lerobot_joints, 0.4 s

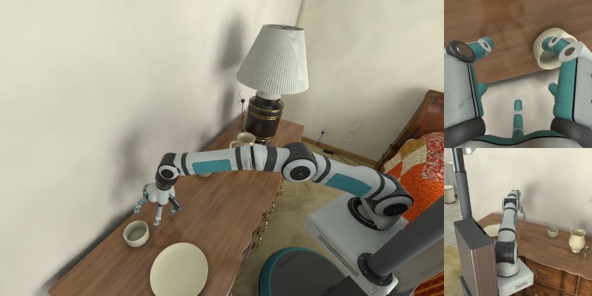R joints -56 65 40 0 56 0, 516 687 98, 18 27 -94, 52 79 33, 123, tips 0 -69 147, 66 -21 147, 40 56 147, -40 56 147, -66 -21 147. Torso joints 627. Camera -20 740 803, 66 -43 -62, -50 -86 7
{"j1.pos": -56.3, "j2.pos": 65.5, "j3.pos": 39.5, "j4.pos": 0.2, "j5.pos": 55.6, "j6.pos": -0.2, "grip.pos": 78, "thumb_x.pos": 0.0, "thumb_y.pos": -69.2, "thumb_z.pos": 147.0, "index_x.pos": 65.8, "index_y.pos": -21.4, "index_z.pos": 146.9, "middle_x.pos": 40.4, "middle_y.pos": 56.4, "middle_z.pos": 147.0, "ring_x.pos": -40.4, "ring_y.pos": 56.4, "ring_z.pos": 147.0, "little_x.pos": -65.8, "little_y.pos": -21.4, "little_z.pos": 146.9, "t1.pos": 626.8}

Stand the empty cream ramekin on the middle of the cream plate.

{"j1.pos": -60.4, "j2.pos": 64.1, "j3.pos": 41.5, "j4.pos": 0.2, "j5.pos": 52.6, "j6.pos": -0.3, "grip.pos": 78, "thumb_x.pos": 0.0, "thumb_y.pos": -69.1, "thumb_z.pos": 147.0, "index_x.pos": 65.7, "index_y.pos": -21.3, "index_z.pos": 146.9, "middle_x.pos": 40.3, "middle_y.pos": 56.4, "middle_z.pos": 147.0, "ring_x.pos": -40.3, "ring_y.pos": 56.4, "ring_z.pos": 147.0, "little_x.pos": -65.7, "little_y.pos": -21.3, "little_z.pos": 146.9, "t1.pos": 626.8}
